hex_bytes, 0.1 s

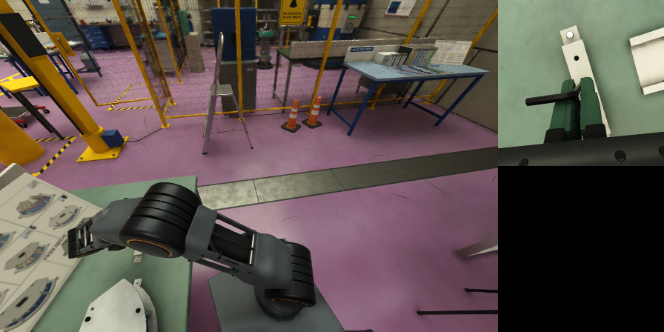R -423 604 266, -1 86 51, 100 -1 3, 5. Base. Camera 675, 0 71 71, 100 0 0

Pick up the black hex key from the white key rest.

7F57FE815800800800FFF800800800
